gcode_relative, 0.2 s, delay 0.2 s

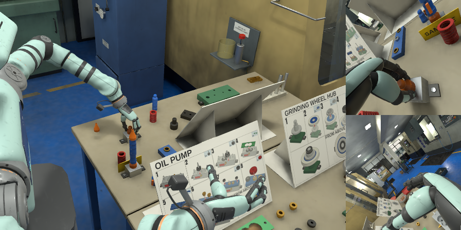R 454 -357 1327, 58 81 -7, 81 -59 -7, 81, tips 13 -10 103, 18 89 104, 3 90 105. L 445 342 908, 0 0 -100, -70 71 0, 20, tips 13 -23 104, 20 -55 105, 5 -56 105. Base. Camera 148 -716 1788, 34 74 -59, 92 -38 6

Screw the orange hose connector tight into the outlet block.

T2 G91 G1 X0.0 Y0.0 Z0.0 A0.0 B0.0 C0.0 S29.3
T2 M100 (thumb) 0.0 1.4 0.0
T2 M100 (index) 0.0 -1.3 0.0
